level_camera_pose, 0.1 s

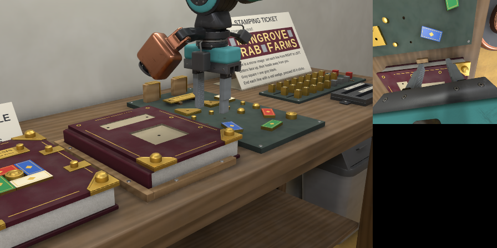R 50 244 833, 0 100 -1, 75 -1 -67, 54. Base. Camera 315, 0 32 95, 100 1 0
R512561458500600499575499433054 B500500500

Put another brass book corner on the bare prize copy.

R507563474500600500549500413054
